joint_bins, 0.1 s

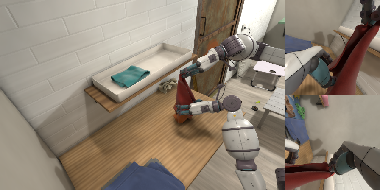R joints 111 50 -61 119 51 -49 -12, 794 -75 414, 83 0 -55, 20 93 30, 0, tips 20 50 154, 30 62 155, 7 62 154. L joints 68 10 -47 115 -23 -90 117, 791 -72 200, 75 -46 -48, -56 -82 -8, 43, tips 21 -27 153, 30 -90 155, 6 -90 154. Torso joints 374. Base. Camera 689 638 844, 36 -71 -61, -92 -37 -11

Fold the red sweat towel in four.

128 128 128 128 128 128 128 0 128 128 128 128 128 128 128 128 128 128 128 128 128 128 128 128 93 128 128 128 128 128 128 128 128 128 128 128 128 128
